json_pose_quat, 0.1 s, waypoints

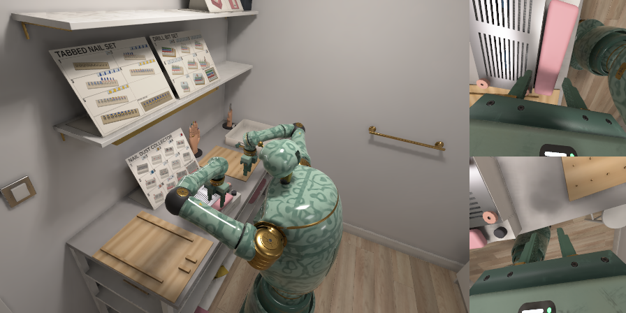R 381 -311 142, 0 1 -100, -7 -100 -1, 37. L 418 -18 139, 1 1 -100, -99 15 -1, 61. Base. Camera 12 754 971, 33 -77 -55, -90 -43 7
{"right": {"position": [0.381, -0.311, 0.142], "rotation": [0.005, -0.999, 0.034, 0.000], "gripper": 0.037}, "left": {"position": [0.418, -0.018, 0.139], "rotation": [0.005, -0.652, 0.759, 0.000], "gripper": 0.061}, "base": [0.000, 0.000, 0.000]}

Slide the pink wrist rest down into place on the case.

{"right": {"position": [0.413, -0.384, 0.117], "rotation": [0.002, -0.999, 0.033, 0.000]}, "left": {"position": [0.419, -0.018, 0.139], "rotation": [0.004, -0.657, 0.754, -0.003]}, "base": [0.000, -0.001, 0.000]}
